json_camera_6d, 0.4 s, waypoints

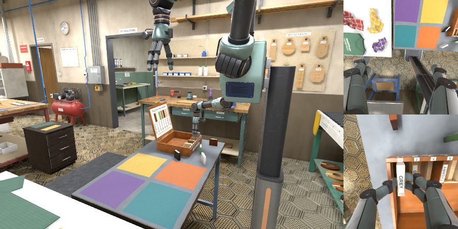R 214 158 1675, 0 97 23, -41 21 -89, 11, tips 0 -13 145, 12 14 146, -12 14 147. L -36 -184 728, 0 97 24, 44 -22 87, 126, tips 0 75 145, 12 -74 147, -12 -74 147. Base. Camera 1458, 0 -97 -24
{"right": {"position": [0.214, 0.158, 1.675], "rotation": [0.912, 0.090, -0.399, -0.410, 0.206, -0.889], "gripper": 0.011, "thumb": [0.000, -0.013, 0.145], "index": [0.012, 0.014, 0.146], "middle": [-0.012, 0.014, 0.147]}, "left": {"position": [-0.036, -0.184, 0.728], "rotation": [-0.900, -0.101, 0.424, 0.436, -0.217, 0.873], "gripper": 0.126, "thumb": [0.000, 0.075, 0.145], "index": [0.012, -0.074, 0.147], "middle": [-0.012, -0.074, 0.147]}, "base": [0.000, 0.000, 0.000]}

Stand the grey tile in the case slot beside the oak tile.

{"right": {"position": [0.214, 0.173, 1.678], "rotation": [0.912, 0.090, -0.400, -0.410, 0.206, -0.889], "gripper": 0.000, "thumb": [0.000, 0.003, 0.138], "index": [0.012, 0.003, 0.142], "middle": [-0.012, 0.000, 0.141]}, "left": {"position": [-0.036, -0.184, 0.728], "rotation": [-0.900, -0.101, 0.424, 0.436, -0.217, 0.873], "gripper": 0.126, "thumb": [0.000, 0.075, 0.145], "index": [0.012, -0.074, 0.147], "middle": [-0.012, -0.074, 0.147]}, "base": [0.000, 0.000, 0.000]}
